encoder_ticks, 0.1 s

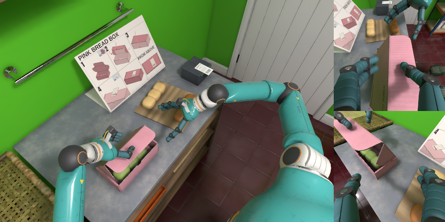R joints 59 81 -19 124 -101 51 -85, 554 -180 141, 56 56 -62, 75 -66 8, 126, tips 0 -73 146, 12 73 146, -12 71 147. L joints 100 51 -43 84 -75 73 -131, 597 4 186, 4 -72 -69, -100 2 -8, 48, tips 0 33 146, 12 -31 147, -12 -32 147. Torso joints 342. Base. Camera 224 245 916, 37 -48 -79, -79 -61 0
2724,2970,1836,3455,898,2625,1083,126,0,-73,146,12,73,146,-12,71,147,3189,2627,1563,3002,1195,2884,556,48,0,33,146,12,-31,147,-12,-32,147,342,0,0,2048

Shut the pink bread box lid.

2716,2957,1841,3386,1022,2615,911,126,0,-75,145,12,74,147,-12,74,147,3189,2627,1563,3002,1194,2884,556,49,0,34,145,12,-32,147,-12,-32,147,342,0,0,2048
